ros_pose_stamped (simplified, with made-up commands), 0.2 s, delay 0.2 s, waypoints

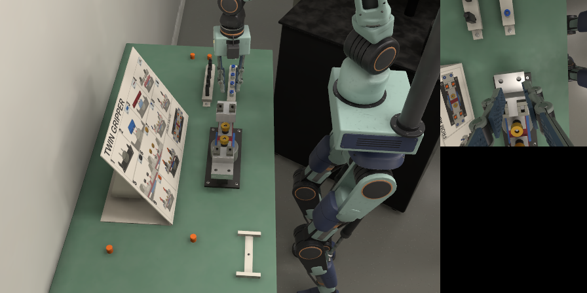R 399 -13 173, 0 0 -100, -99 -15 0, 30. Base. Camera 360 1154 1144, 4 -69 -73, -100 -7 1
pose: {position: {x: 0.3990, y: -0.0130, z: 0.1733}, orientation: {x: -0.757, y: 0.653, z: 0.001, w: 0.002}}
gripper: {position: 0.0295}
base: {forward: 0.0000, left: 0.0000, turn_left: 0.000}

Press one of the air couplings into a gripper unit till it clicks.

pose: {position: {x: 0.3973, y: -0.0982, z: 0.1371}, orientation: {x: -0.759, y: 0.651, z: 0.000, w: -0.001}}
base: {forward: -0.0002, left: -0.0002, turn_left: 0.000}
